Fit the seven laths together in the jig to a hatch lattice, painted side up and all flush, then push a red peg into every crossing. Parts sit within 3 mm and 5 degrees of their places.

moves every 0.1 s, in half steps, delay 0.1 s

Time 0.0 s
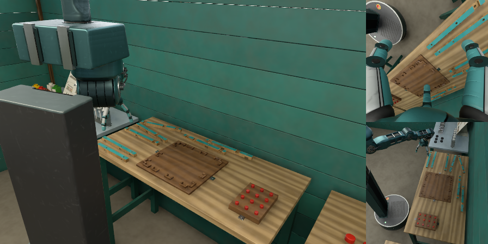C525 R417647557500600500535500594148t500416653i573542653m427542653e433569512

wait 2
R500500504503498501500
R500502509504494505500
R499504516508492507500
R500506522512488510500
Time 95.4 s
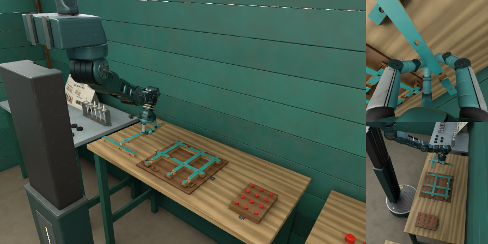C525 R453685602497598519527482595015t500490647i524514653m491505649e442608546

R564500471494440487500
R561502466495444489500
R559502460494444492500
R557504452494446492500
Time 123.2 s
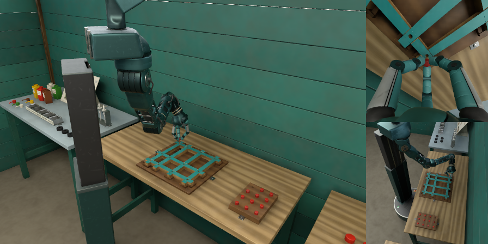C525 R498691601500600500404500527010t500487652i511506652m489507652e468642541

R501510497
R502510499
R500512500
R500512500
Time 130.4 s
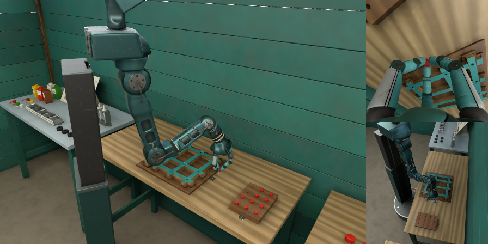C525 R543687523501600499401501511010t500488652i512507652m489507651e469656499

R400500573501484502500
R399500571501484502500
R399502571501484502500
R400502573501484502500
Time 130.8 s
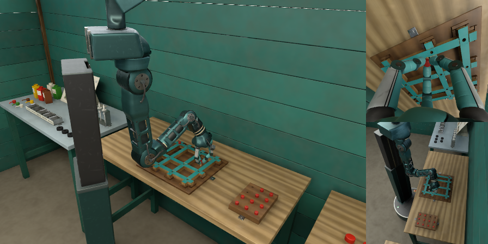C525 R524686537501600499400501501010t500488652i512507652m489507651e462657497

R402500572501484502500
R400500573501484502500
R400502573501484502500
R401502575501484502500
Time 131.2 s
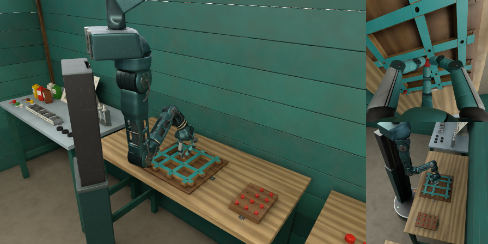C525 R503686552501600499401501489010t500488652i512507652m489507651e459657496

R401500575501484502500
R403504571501486502500
R424518555501488502500
R449530538501492502500
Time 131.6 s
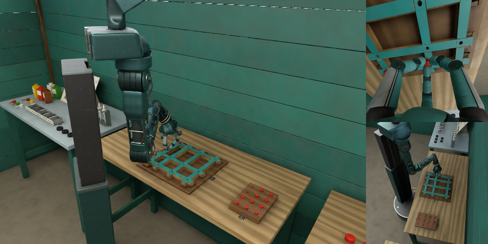C525 R482687567501600499402501478010t500488652i512507652m489507651e458657503

R476524519
hold
hold
hold
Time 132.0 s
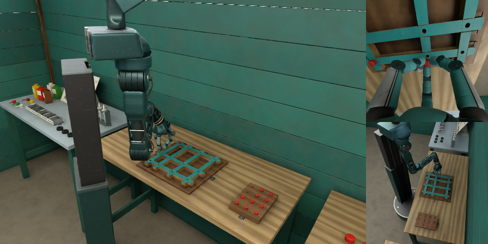C525 R475691572501600500403501474010t500487652i512507652m489507651e457657505

R500502500
R500508500501500502500
R500512500
R502512499
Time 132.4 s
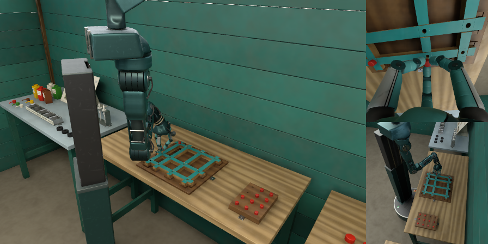C525 R475692572500600500403500474010t500487652i512507652m489507651e458657505

R502510499
R500512500
R500512500
R500512500m514492492
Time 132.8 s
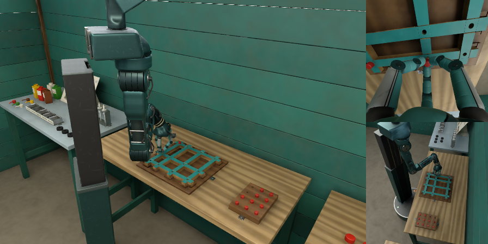C525 R475694572500600500403500474010t500488652i512507652m489507651e458657504

R500512500
R500512500
R500512500
hold
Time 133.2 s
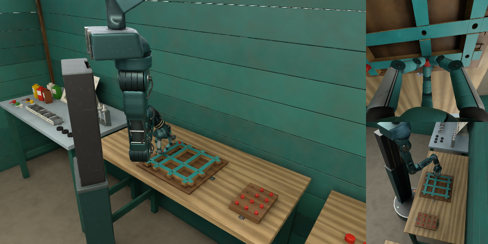C525 R475697572500600500403500475010t500488652i512507652m489507651e458657503

hold
R500502500500496500500t500508496i490494494m510495495
R500500500t500502499i498498499m502499499
R500500500500496500500t500499500i501500500m499500500
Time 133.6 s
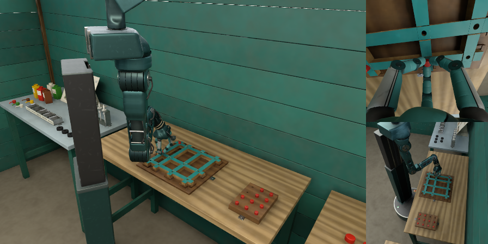C525 R475697572500600500404500474010t500488652i512507652m488507652e458657503

Rt500499500i501501500m499501500
R500498500500498500500t500498500i502501500m499501500
R500494500t500498500i502501500m498501500
R500478500t500496500i503502500m497502500
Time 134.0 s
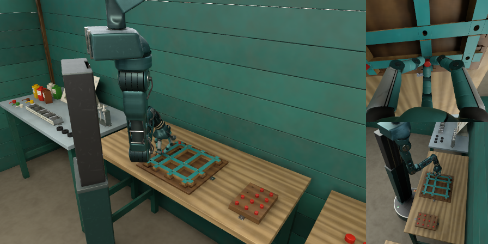C525 R475697572500600500404500471015t500485652i514508652m487508652e458657503

R503460496i502501500
R523460480500504500500t500497500i502501500
R549470459500508500500t500498500m498501500
R575484435500514500500
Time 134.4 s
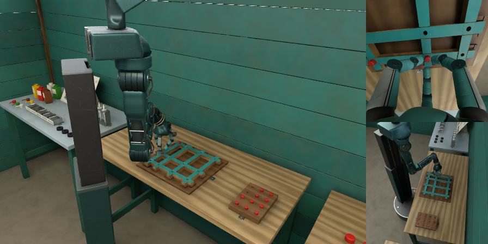C525 R478690569500600500404500473021t500481652i517510652m484509652e458657502

R592494420500518500500
R599500412500520500500t500499500
R601500411499520498500
R602500413499520498500
